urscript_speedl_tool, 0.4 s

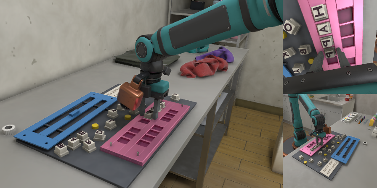R 39 401 758, 0 100 0, 88 0 -47, 39. Camera 437, 1 40 92, 100 -4 0

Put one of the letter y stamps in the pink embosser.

speedl(in_tool([-0.001, -0.002, -0.053, 0.00, 0.00, 0.00]), a=5)
rq_move(165)
